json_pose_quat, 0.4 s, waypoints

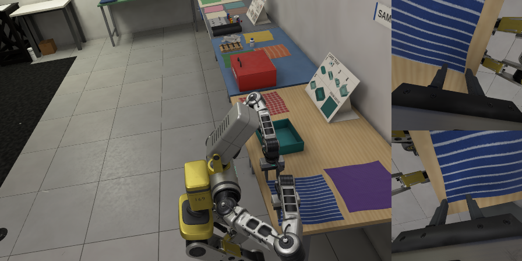R 291 -179 847, 0 0 -100, 100 -2 0, 42. L 296 55 846, 0 0 -100, -100 2 0, 42. Base. Camera 12 -1025 2006, -4 80 -59, 99 -7 -15
{"right": {"position": [0.291, -0.179, 0.847], "rotation": [0.001, -0.715, -0.699, 0.001], "gripper": 0.042}, "left": {"position": [0.296, 0.055, 0.846], "rotation": [0.001, -0.699, 0.715, -0.001], "gripper": 0.042}, "base": [0.000, 0.000, 0.000]}

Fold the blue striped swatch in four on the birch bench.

{"right": {"position": [0.288, -0.178, 0.814], "rotation": [0.000, -0.717, -0.697, 0.000]}, "left": {"position": [0.294, 0.056, 0.814], "rotation": [0.001, -0.695, 0.719, 0.000]}}
